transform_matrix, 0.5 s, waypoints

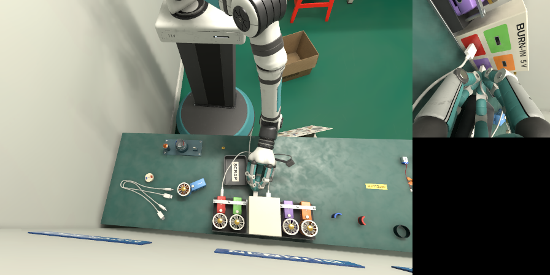R 623 313 841, 92 -11 -37, -1 -96 27, 3, tips 0 -8 145, 9 -2 145, 6 8 147, -6 8 146, -9 -2 147. Base. Camera 775 255 1681, -36 -18 -92, -16 98 -13
matrix: 0.381 -0.010 0.924 0.623 0.244 -0.963 -0.111 0.313 0.892 0.268 -0.365 0.841; gripper: 0.003; thumb: 0.000 -0.008 0.145; index: 0.009 -0.002 0.145; middle: 0.006 0.008 0.147; ring: -0.006 0.008 0.146; little: -0.009 -0.002 0.147
base: 0.000 0.000 0.000

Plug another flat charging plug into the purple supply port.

matrix: 0.389 -0.007 0.921 0.637 0.243 -0.964 -0.110 0.313 0.889 0.267 -0.373 0.840; gripper: 0.000; thumb: 0.000 -0.002 0.142; index: -0.002 0.001 0.139; middle: -0.003 -0.004 0.139; ring: 0.000 0.000 0.140; little: 0.004 0.001 0.139
